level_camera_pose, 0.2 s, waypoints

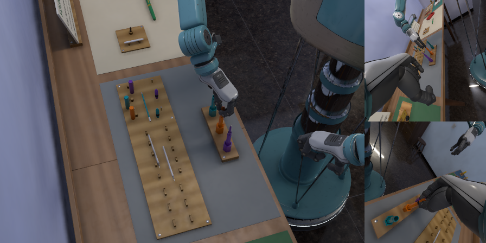R 115 973 725, -1 100 0, 68 1 -74, 1, tips 13 38 124, 21 56 126, 5 52 124. L 321 892 507, 0 100 0, 78 0 -62, 29, tips 16 -17 107, 16 -77 108, 6 -44 75. Base. Camera 1097, 0 82 57, 100 0 0
R529743431499600500568501426001t500500500i500500500m500500500 L580723377500600500578500438029t500500500i500500500m500500500 B500500500

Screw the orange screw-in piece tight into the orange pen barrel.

R529743431500600500507500400000t505512497i499490496 Lt500501500m500500499
